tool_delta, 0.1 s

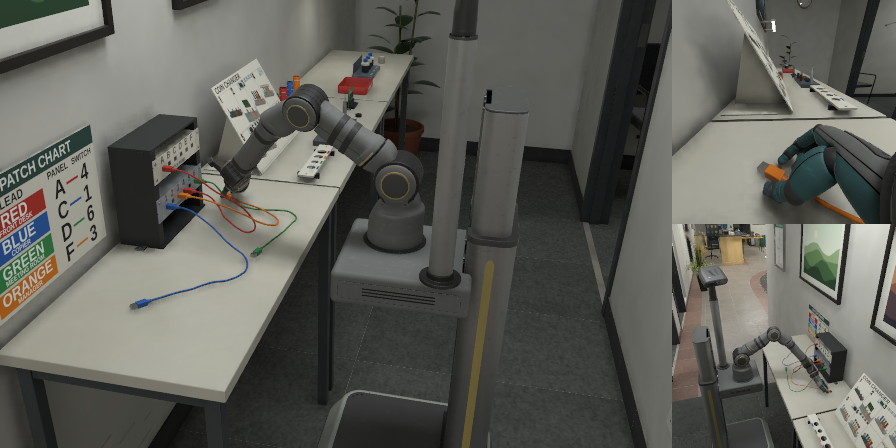R -296 783 1794, -56 72 41, 59 0 81, 15, tips 12 20 105, 13 59 106, 5 36 62. Base. Camera 797, 1 44 90, 100 -2 0

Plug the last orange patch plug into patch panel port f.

R499500504500500499499t500500500i500500500m500500499 B500500500
